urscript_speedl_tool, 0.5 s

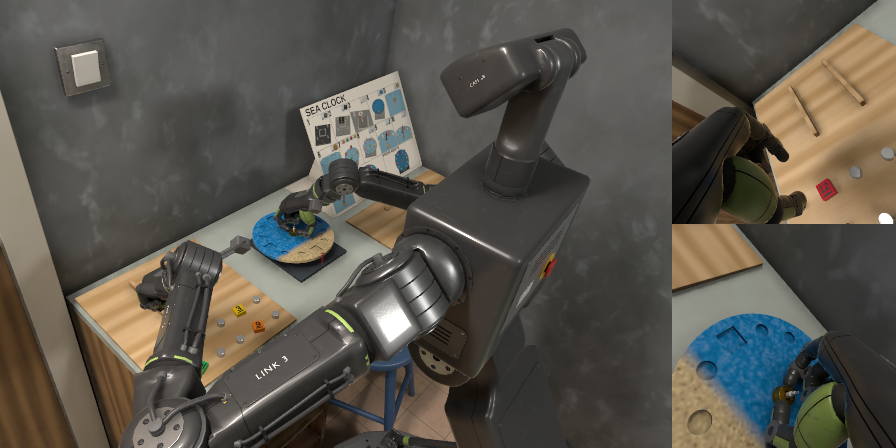R -26 828 1023, -1 100 -1, -91 0 40, 6, tips 18 32 106, 18 63 108, 6 44 63, -10 42 57, -22 41 51. L -223 748 673, 1 100 1, 74 0 -68, 21, tips 15 -22 125, 15 -71 126, 7 -44 74, -10 -40 66, -22 -39 59. Base. Camera 864, 6 61 79, 100 -9 0

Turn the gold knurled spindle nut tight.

speedl(in_tool([0.001, -0.001, 0.000, 0.00, 0.01, 1.39]), a=5) # right
rq_move(255) # right
set_thumb([-0.001, 0.005, -0.002]) # right
set_index([0.000, -0.002, -0.001]) # right
set_middle([0.000, 0.002, -0.002]) # right
set_ring([0.000, 0.002, -0.002]) # right
set_little([0.000, 0.000, 0.000]) # right
speedl(in_tool([-0.001, 0.000, 0.000, 0.00, 0.00, 0.00]), a=5) # left
rq_move(201) # left
set_thumb([0.000, 0.000, 0.000]) # left
set_index([0.000, 0.000, 0.000]) # left
set_middle([0.000, 0.000, 0.000]) # left
set_ring([0.000, 0.000, 0.000]) # left
set_little([0.000, 0.000, 0.000]) # left
set_base([0.000, 0.000, 0.000])
